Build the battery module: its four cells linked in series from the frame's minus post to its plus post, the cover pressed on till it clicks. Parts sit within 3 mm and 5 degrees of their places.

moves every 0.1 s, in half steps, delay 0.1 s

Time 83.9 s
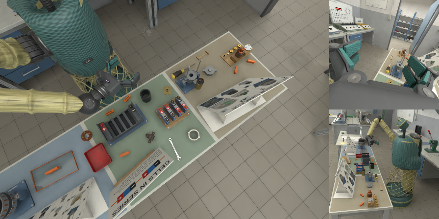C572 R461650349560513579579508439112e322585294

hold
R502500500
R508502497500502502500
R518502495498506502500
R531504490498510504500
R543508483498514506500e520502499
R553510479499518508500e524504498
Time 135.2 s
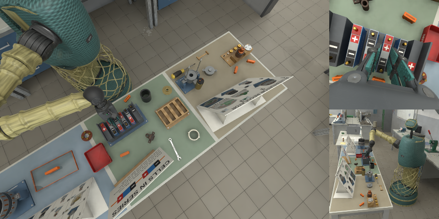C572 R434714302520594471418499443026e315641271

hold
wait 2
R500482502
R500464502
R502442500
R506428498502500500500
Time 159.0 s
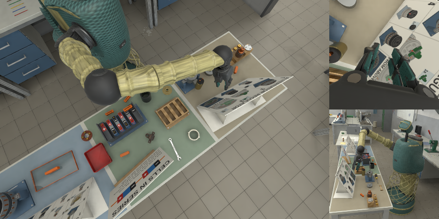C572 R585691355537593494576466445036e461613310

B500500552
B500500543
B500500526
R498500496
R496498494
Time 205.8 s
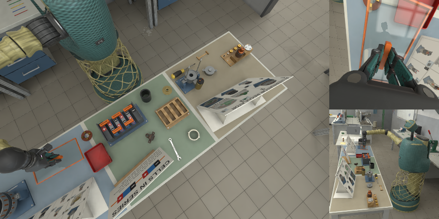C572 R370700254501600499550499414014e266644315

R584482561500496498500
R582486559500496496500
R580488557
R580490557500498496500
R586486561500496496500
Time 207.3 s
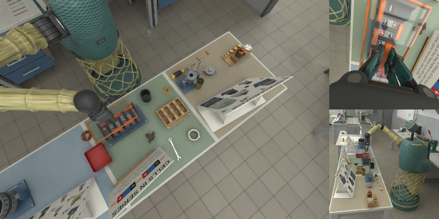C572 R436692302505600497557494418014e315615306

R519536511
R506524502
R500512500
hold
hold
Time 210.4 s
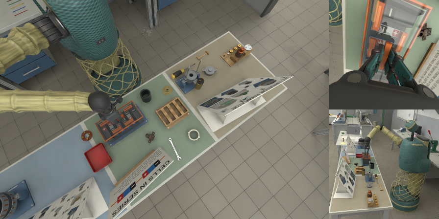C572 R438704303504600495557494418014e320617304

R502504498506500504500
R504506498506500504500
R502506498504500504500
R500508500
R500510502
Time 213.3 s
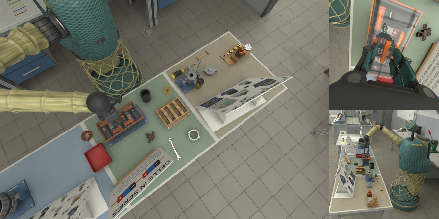C572 R438693303502600500557499418046e319614306

R478426528481500485504
R470428536477500481500e428484527
R467434540477500481505
R470444536479500483500
R476454530481500485504
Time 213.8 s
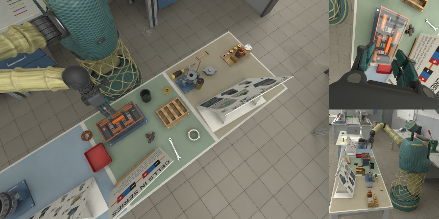C572 R430675312517596480555474421056e302609313

R483468521487500489500
R489480513494500494500
R496490506498500498500
hold
hold
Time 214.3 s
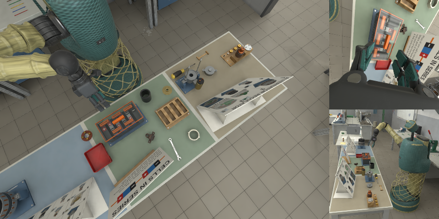C572 R428670315523594474553465423060e296609316

hold
hold
hold
hold
hold
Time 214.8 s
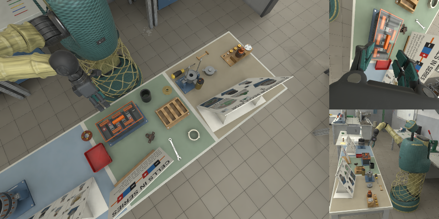C572 R427670315522594474553466423060e296609316

hold
hold
hold
hold
hold
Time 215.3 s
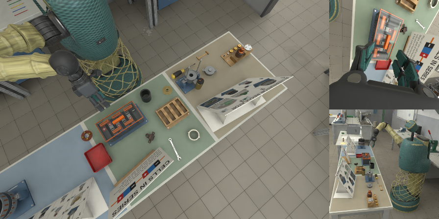C572 R427670315522594474553466423060e296609316

done
